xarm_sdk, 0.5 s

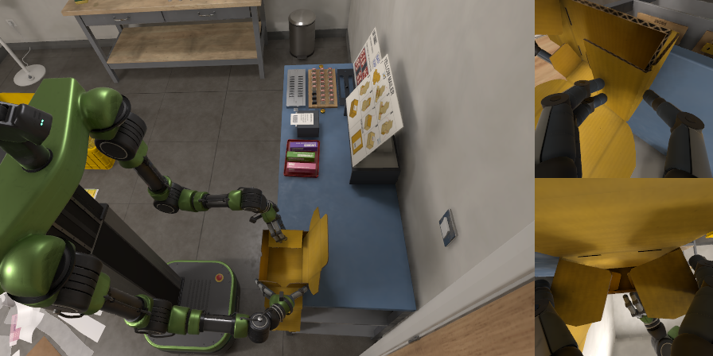R 547 -45 829, 0 84 -54, -100 0 0, 126, tips 0 -104 126, 12 89 137, -12 103 128. L 543 135 880, 45 -46 -76, 2 86 -51, 51, tips 0 36 145, 12 -34 147, -12 -31 147. Base. Camera 620 -424 2155, -10 54 -83, 100 4 -9
right.set_servo_cartesian([547.3, -44.6, 829.2, 179.6, 57.4, -90.6])
right.set_gripper_position(850)
right.move_thumb(0.0, -104.0, 125.9)
right.move_index(11.5, 89.0, 137.0)
right.move_middle(-11.5, 102.6, 128.3)
left.set_servo_cartesian([543.3, 135.2, 880.4, -146.5, 23.5, -166.4])
left.set_gripper_position(343)
left.move_thumb(0.0, 35.5, 145.4)
left.move_index(11.5, -34.4, 146.5)
left.move_middle(-11.5, -30.6, 146.5)
base.move(0.0, 0.0, 0.0)

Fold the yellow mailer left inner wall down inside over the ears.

right.set_servo_cartesian([547.9, -47.1, 830.9, 179.6, 57.2, -90.4])
right.move_thumb(0.0, -97.0, 131.9)
right.move_index(11.5, 89.7, 135.7)
right.move_middle(-11.5, 96.6, 133.3)
left.set_servo_cartesian([542.6, 134.0, 876.7, -146.6, 23.1, -166.4])
left.set_gripper_position(327)
left.move_thumb(0.0, 33.9, 145.2)
left.move_index(11.5, -31.0, 146.4)
left.move_middle(-11.5, -30.3, 146.6)
base.move(0.2, 0.1, 0.0)
